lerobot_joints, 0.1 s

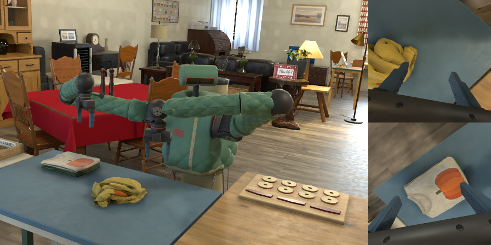R joints 111 73 -84 125 111 -107 76, 555 -379 217, 0 0 -100, 35 94 0, 110. L joints 125 39 -111 114 114 -83 88, 664 106 167, 1 3 -100, -33 94 2, 76. Torso joints 441. Base. Camera 2073 886 746, -88 -41 -25, -44 90 6
{"right_j1.pos": 111.4, "right_j2.pos": 72.6, "right_j3.pos": -83.9, "right_j4.pos": 124.8, "right_j5.pos": 110.7, "right_j6.pos": -107.4, "right_j7.pos": 76.2, "right_grip.pos": 100, "left_j1.pos": 125.4, "left_j2.pos": 38.5, "left_j3.pos": -111.1, "left_j4.pos": 114.2, "left_j5.pos": 114.1, "left_j6.pos": -82.6, "left_j7.pos": 87.9, "left_grip.pos": 69, "t1.pos": 440.9, "forward.pos": 0.0, "left.pos": 0.0, "turn_left.pos": 0.0}

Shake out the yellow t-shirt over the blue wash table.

{"right_j1.pos": 111.4, "right_j2.pos": 72.6, "right_j3.pos": -83.9, "right_j4.pos": 124.8, "right_j5.pos": 110.7, "right_j6.pos": -107.5, "right_j7.pos": 76.3, "right_grip.pos": 100, "left_j1.pos": 122.3, "left_j2.pos": 36.8, "left_j3.pos": -110.3, "left_j4.pos": 112.4, "left_j5.pos": 113.1, "left_j6.pos": -81.0, "left_j7.pos": 80.3, "left_grip.pos": 69, "t1.pos": 440.2, "forward.pos": 0.1, "left.pos": 0.2, "turn_left.pos": 0.0}
